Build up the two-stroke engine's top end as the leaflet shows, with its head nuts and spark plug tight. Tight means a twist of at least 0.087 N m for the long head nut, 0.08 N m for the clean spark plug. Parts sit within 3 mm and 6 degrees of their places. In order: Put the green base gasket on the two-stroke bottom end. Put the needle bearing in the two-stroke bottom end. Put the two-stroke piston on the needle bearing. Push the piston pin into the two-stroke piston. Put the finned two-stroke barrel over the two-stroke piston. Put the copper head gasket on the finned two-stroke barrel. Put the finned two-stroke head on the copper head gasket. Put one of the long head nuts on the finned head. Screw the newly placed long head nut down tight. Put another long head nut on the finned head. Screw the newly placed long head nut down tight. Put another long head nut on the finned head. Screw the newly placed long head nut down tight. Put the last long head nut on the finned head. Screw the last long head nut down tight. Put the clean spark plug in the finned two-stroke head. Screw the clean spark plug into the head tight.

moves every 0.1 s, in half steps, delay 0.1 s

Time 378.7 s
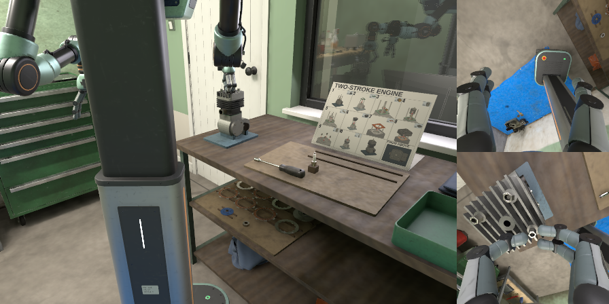C523 R499576596500600501528501404013t500484630i512515631m488514630e497524510 L379576518500600500600500498126t500575645i512426647m488426647e365530435

hold
R497492500502482499500
R499494498502438499500
R499494496503398498500
R501492494503382498500
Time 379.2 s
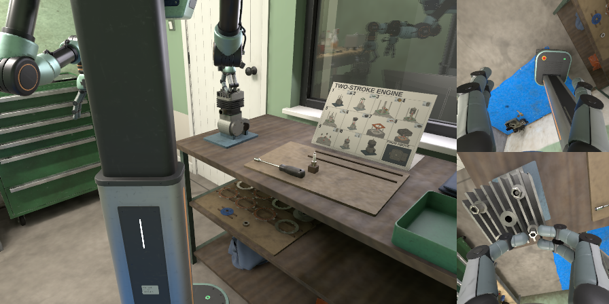C523 R499577595500600501564500423013t500484630i512515631m488514630e497524509 L379576518500600500600500498126t500575645i512426647m488426647e365530435

R502492496503380498500
R503492498502380499500
R503494500502380499500
R503492500503378498500
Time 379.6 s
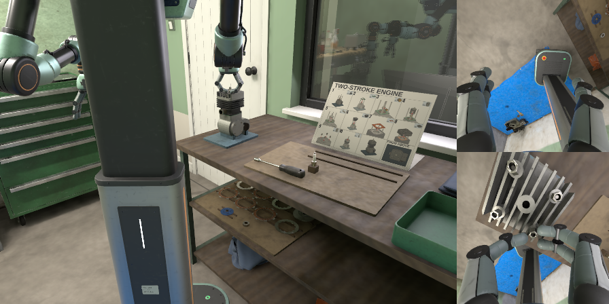C523 R500576595500600500600500499013t500484630i512515631m488514630e498525509 L379576518500600500600500498126t500575645i512426647m488426647e365530435

R504492502504380499500
R504492502503378498500
R501492504503382498500
R499492506503382498500
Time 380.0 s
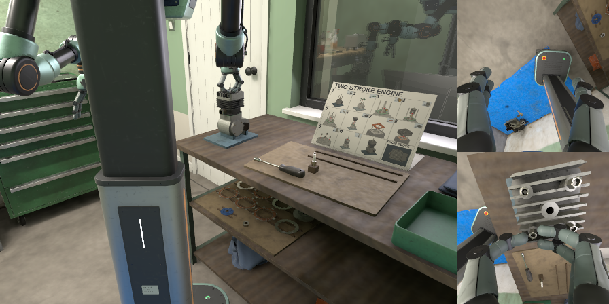C523 R501576595500600501566499575013t500484630i512515631m488514630e499525509 L380576518500600500600500498126t500575645i512426647m488426647e365530435

R500490507503378498500
R499490508503380498500
R498488507503380498500
R495488506503378498500
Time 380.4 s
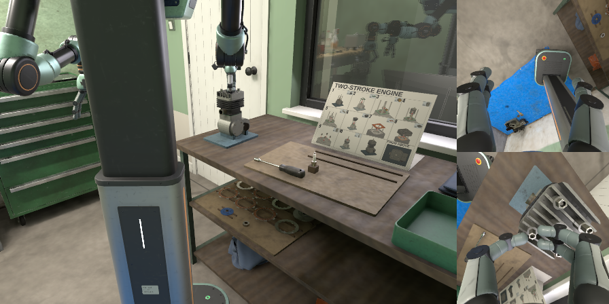C523 R502577596500600500485500599013t500484630i512515631m488514630e499524511 L379576518500600500600500498126t500575645i512426647m488426647e365530435

R493488508506378498500
R492486509506378498500
R493486508506382498500
R492486506505380496500
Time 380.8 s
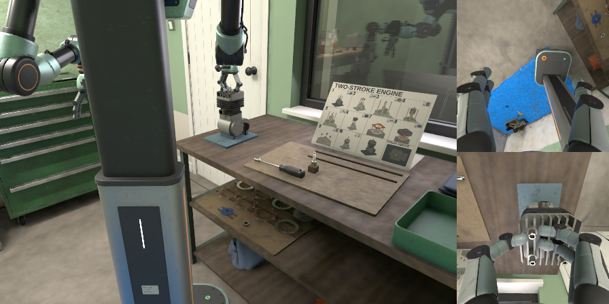C523 R501576597500600501415499552013t500484630i512515631m488514630e498523511 L379576518500600500600500498126t500575645i512426647m488426647e365530435

R491488504505378496500
R491488504503380498500
R491488502503380498500
R490488500506378498500
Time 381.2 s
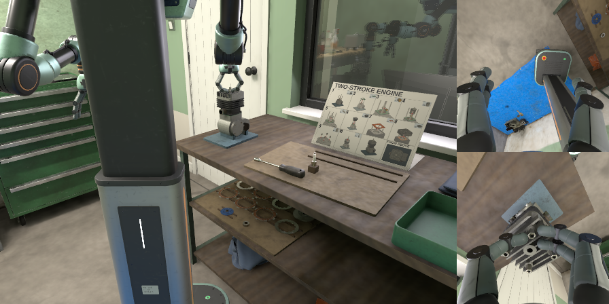C523 R500577598500600500406500467013t500484630i512515631m488514630e498523512 L379576518500600500600500498126t500575645i512426647m488426647e365530435

R492488499506380498500
R493488498503380498500
R493488498503396498500t500506499i500495500m500495500
R494488499504434499500
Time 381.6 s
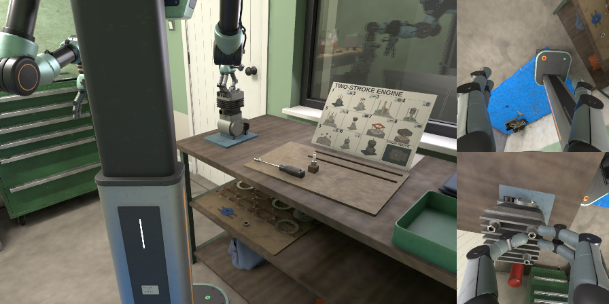C523 R499577597500600500460500408011t500485630i512514631m488513631e497523511 L379576518500600500600500498126t500575645i512426647m488426647e365530435

R496490501504470499500t500505500i500495500m500495500
Rt500499500i500495500m500495500
Rt500498500i500500499m500495500
Rt500501499i500498499m500499500
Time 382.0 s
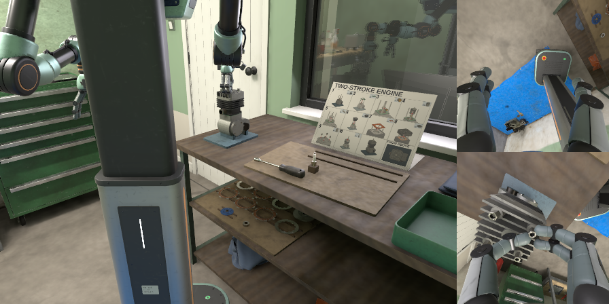C523 R498577596500600500472500404004t500487630i512510631m488507631e497524511 L379576518500600500600500498126t500575645i512426647m488426647e365530435

Rt500510494i500493496m500495496
Rt500516489i500487492m500490492
Rt500518487i500485490m500488491
R498488501i500484490m500492495
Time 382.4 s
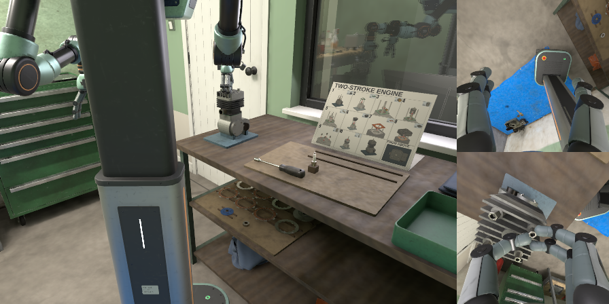C523 R499577597500600501472501404000t500490629i512511631m488500626e497524511 L379576518500600500600500498126t500575645i512426647m488426647e365530435

Rt500518487i500481490m500494497
Ri500481489m500494497
Ri500480488m500493496 L491504494
Rt500518486i500479488
R499490498504502499500
R498490501504538499500
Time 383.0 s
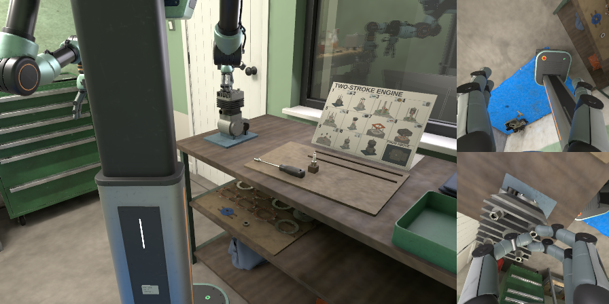C523 R499576597500600501472501404000t500491630i512511632m488498626e497523511 L380576518500600500600500498126t500575645i512426647m488426647e365530434

R501490504506584501500
R502490506504614502500
R504488505504620502500
R502488503504622502500
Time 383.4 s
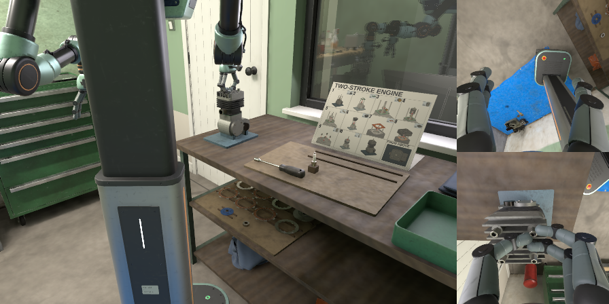C523 R500576598500600501416500446000t500491630i512511632m488498626e498523512 L380576518500600500600500498126t500575645i512426647m488426647e365530434

R502488503506620501500
R503488500506620501500
R502488499506620501500
R502488499504620502500
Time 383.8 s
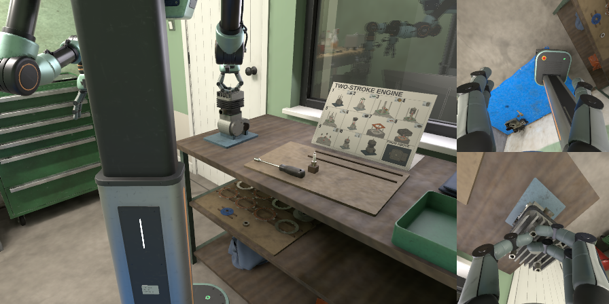C523 R501576598501600501405500531000t500491630i512511632m488498626e498523512 L380576518500600500600500498126t500575645i512426647m488426647e365530434

R499488498505618504500
R498490497506620501500
R498490497506620501500
R495490496504618502500
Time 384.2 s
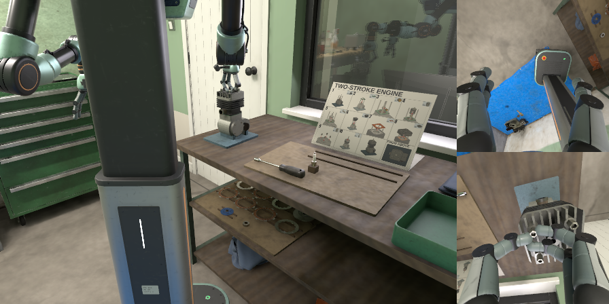C523 R502576597500600501461500592000t500491630i512511632m488498626e499523511 L380576518500600500600500498126t500575645i512426647m488426647e365530434

R495492496504620502500
R493492498506618501500
R492492499506618501500
R492492499504620502500
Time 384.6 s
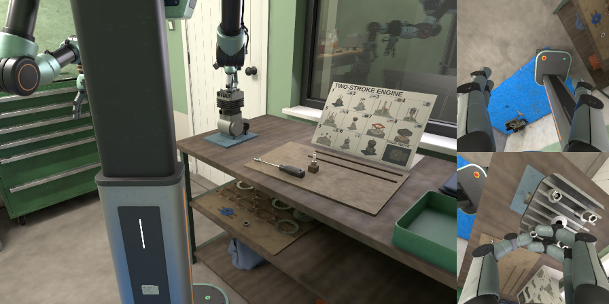C523 R502576595500600501546499589000t500491630i512511632m488498626e499524510 L380576518500600500600500498126t500575645i512426647m488426647e365530435

R490494500504620502500
R491494502503620500500
R491494502503620500500
R491494504503618500500
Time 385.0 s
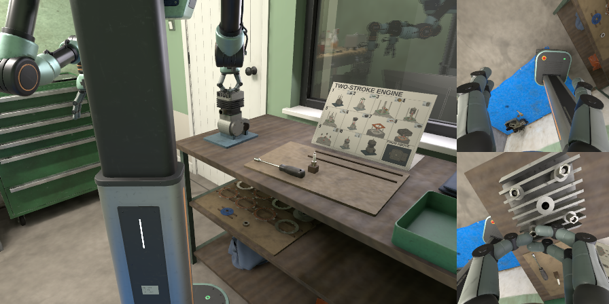C523 R501576594500600500595500531000t500491630i512511632m488498626e499525509 L379576518500600500600500498126t500575645i512426647m488426647e365530435

R491494504503618500500
R492494506506618501500t500519486i500478487m500493495
R495494506506618501500
R495494506504620502500
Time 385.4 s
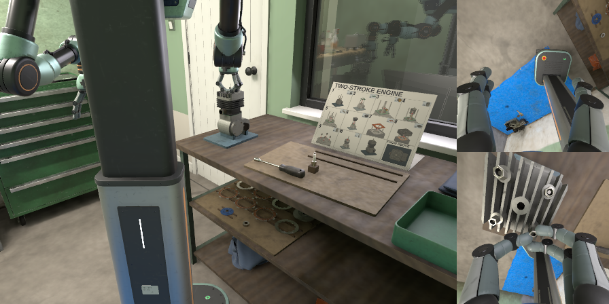C523 R499577595500600501580501440000t500491630i512511632m488498626e497525509 L379576518500600500600500498126t500575645i512426647m488426647e365530435

R496494508503618500500t500516488i500481489m500494496
R498494507503586500500t500507495i500491496m500497498
R500494503503546500500t500499500i500499500m500501500
R498494501503516500500t500498500i500502500m500502500
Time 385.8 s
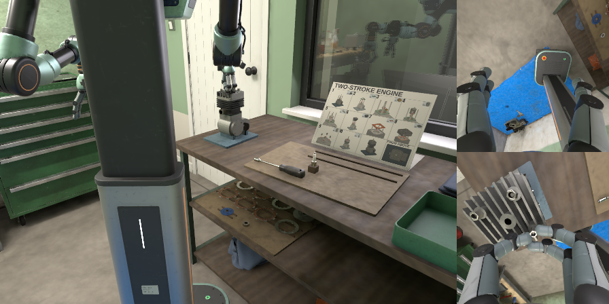C523 R499577596500600500530500405000t500490630i512511632m488498627e497524510 L379576518500600500600500498126t500575645i512426647m488426647e365530435

R498492501t500497500i500504500m500503500
Rt500496500i500505500m500504500
Rt500494499i500505499m500512501
Rt500496499i500501499m500512503
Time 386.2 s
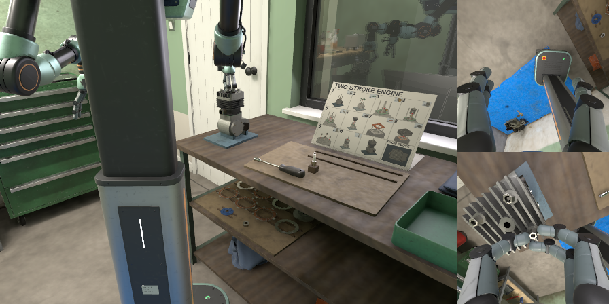C523 R499577596500600500528500404007t500486630i512516632m488504627e497524510 L380576518500600500600500498126t500575645i512426647m488426647e365530434

Rt500498499i500499499m500510503
hold
Rt500501500m500503501
R496490501
Rm500501501
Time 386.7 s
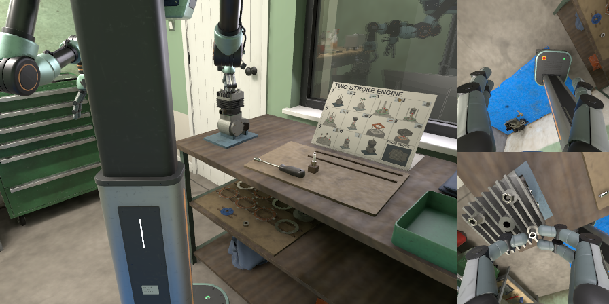C523 R499577596500600500528500404013t500484629i512515631m488514630e497524510 L380576518500600500600500498126t500575645i512426647m488426647e365530434

R496490501
hold
R497490500504482499500
R499490498504438499500
R500492497504402499500
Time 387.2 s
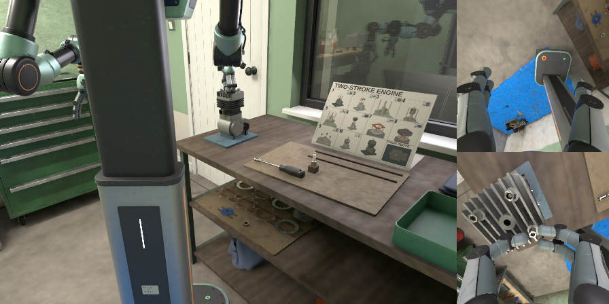C523 R499577595500600500545500411013t500485629i512515631m488514631e497524510 L380576518500600500600500498126t500575645i512426647m488426647e365530434

R502492496503386498500
R502494496503384498500
R500492497503384498500
R502492499503382498500
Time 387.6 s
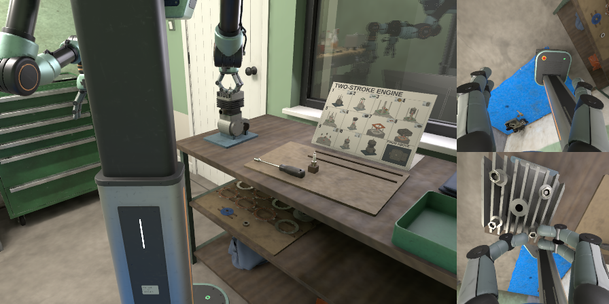C523 R500577595500600501596500473013t500485629i512515631m488514631e497525509 L380576518500600500600500498126t500575645i512426647m488426647e365530434

R503492500503384498500
R504492502502386499500
R502492503502384499500
R502492503503382498500
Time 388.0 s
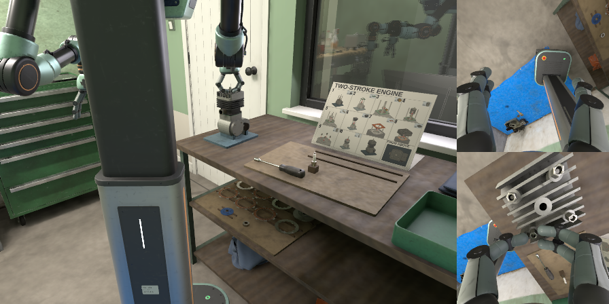C523 R501576595500600500584500554013t500485629i512515631m488514631e498524510 L380576518500600500600500498126t500575645i512426647m488426647e365530434

R501492504503384498500
R499490506503382498500
R499488508504386499500
R499488508504386499500
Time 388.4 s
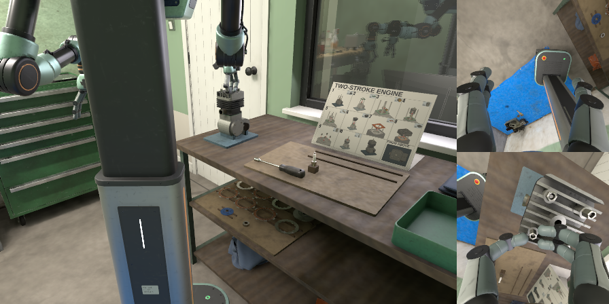C523 R501577596500600500517500599013t500485629i512515631m488514631e499524510 L380576518500600500600500498126t500575645i512426647m488426647e365530434

R498488507506384498500
R494488509506386498500
R493486508505384496500
R492486509505382496500
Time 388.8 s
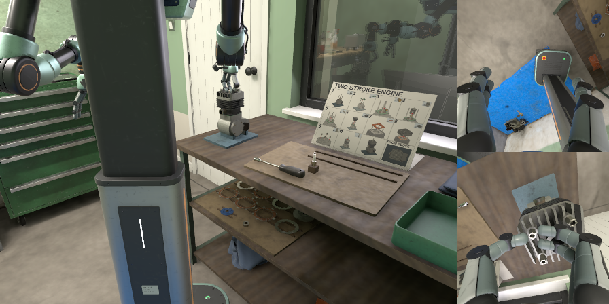C523 R501577597500600501437500578013t500485629i512515631m488514631e499523511 L380576518500600500600500498126t500575645i512426647m488426647e365530434

R490486507505380496500
R492486506504380499500
R492486503504378499500
R492486503505378496500
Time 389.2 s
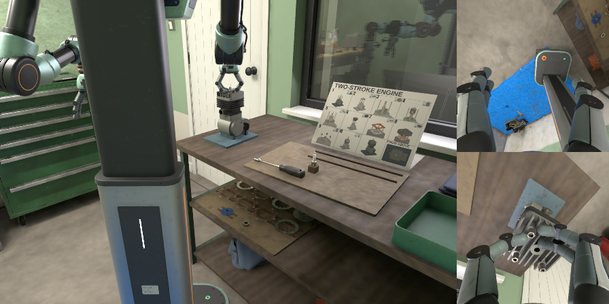C523 R500576598500600500400500501013t500485629i512515631m488514631e498523512 L380576518500600500600500498126t500575645i512426647m488426647e365530434

R491488502505382496500
R490488500505382496500
R492488499504384499500
R493488498504386499500
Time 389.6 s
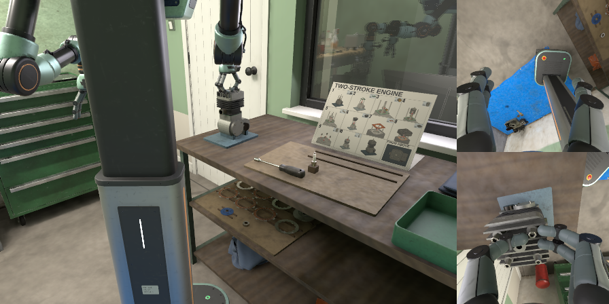C523 R499577597500600500433500426013t500485629i512515631m488514631e497523511 L380576518500600500600500498126t500575645i512426647m488426647e365530434

R495488496504400499500t500505500i500494500m500495500
R494488499504442499500
Ri500494500m500495500
Rt500498500i500499499m500495500
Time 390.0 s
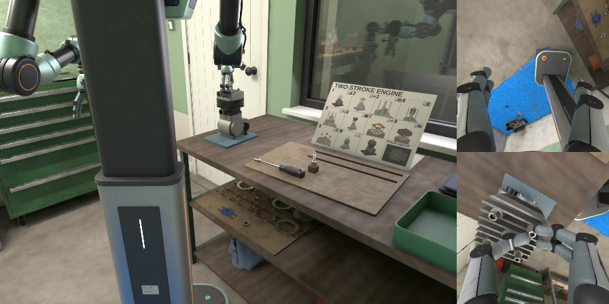C523 R499576597500600500473500404006t500488630i512511632m488510631e497523511 L380576518500600500600500498126t500575645i512426647m488426647e365530434

Rm500495500
Rt500501499i500497498m500499499
Rt500509495i500491496m500495496
Rt500515491i500487493m500491493
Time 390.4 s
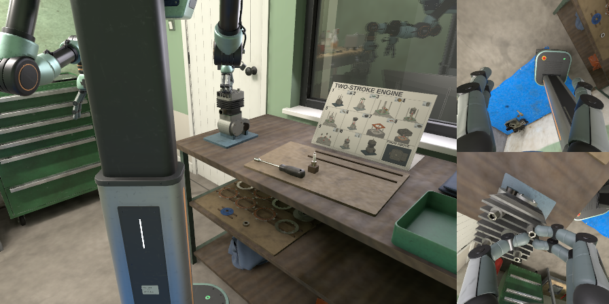C523 R499577596500600500473500404003t500488629i512510631m488506629e497523511 L380576518500600500600500498126t500575645i512426647m488426647e365530434

Rt500511493i500489494m500493496
Rt500508495i500490495m500498499
hold
Rm500501501
hold
R498490501504518499500
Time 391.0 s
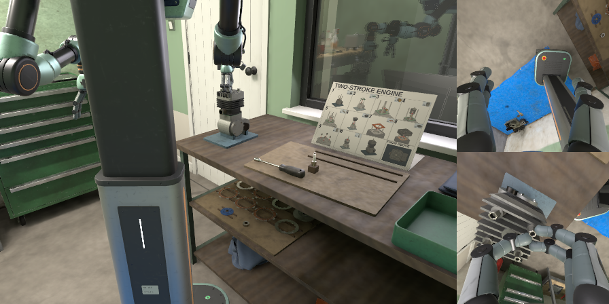C523 R498576597500600500473500404000t500490629i512511631m488501627e497523511 L379576518500600500600500498126t500575645i512426647m488426647e365530434

R501488504504562499500
R502488506506600501500t500509494i500488493m500499499
R502488506506616501500t500511492i500487492m500497498
R504488505504620502500t500512491i500485491m500496497
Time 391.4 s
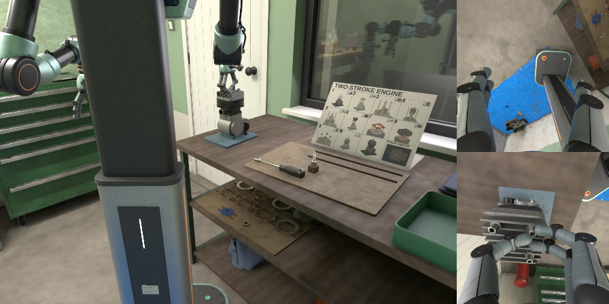C523 R499576598500600501423501436000t500490629i512511631m488501626e497523511 L379576518500600500600500498126t500575645i512426647m488426647e365530434

R502488503504622502500t500514490i500484490m500495497
R503486500504618502500t500515488i500483489m500494496
R505486496504618502500t500515488
R507488492504620502500t500514490i500483490m500491496
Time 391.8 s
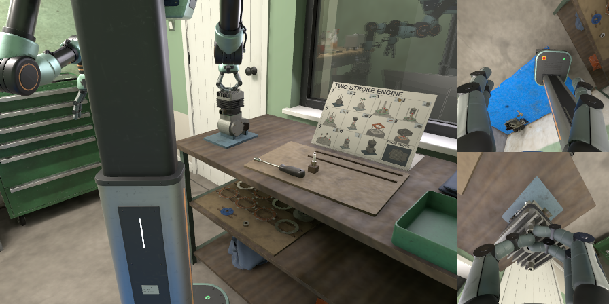C523 R499576599500600501402499517000t500497624i512506629m488500625e498523512 L379576519500600500600500498126t500575645i512426647m488426647e365530434

R508490491503620500500t500511494
R509492488501620502500
R508494487501620502500t500510493i500486492m500490495
R506498488504620502500t500510493i500485492m500489495
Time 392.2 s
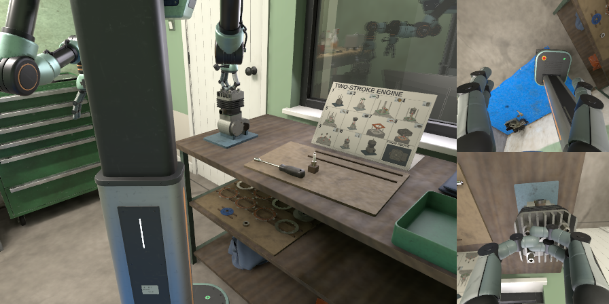C523 R501575598500600501450499587000t500500625i512504629m488500627e499523512 L379576518500600500600500498126t500575645i512426647m488426647e365530434

R505500486503620500500
R502500486501620502500t500510493
R501500484501620502500t500510493i500485491m500490494
R498502484501618502500
